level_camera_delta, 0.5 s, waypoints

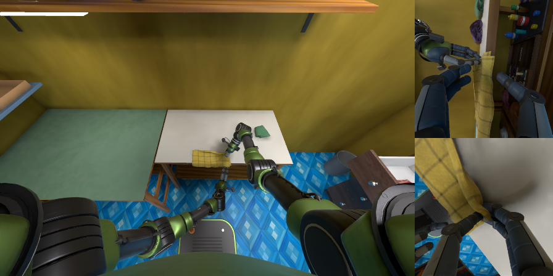R 143 882 489, -20 98 5, 48 5 87, 0, tips 0 -7 146, 12 5 148, -12 5 147. L 120 901 366, 27 7 96, -2 100 -6, 45, tips 0 32 145, 12 -30 146, -12 -30 146. Base. Head 0 54. Camera 907, 0 81 58, 100 0 0

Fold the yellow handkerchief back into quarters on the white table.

R500500499t500513494i500489495m500491497 L506508503502501500501t500500500i500500500m500500500 B500500500
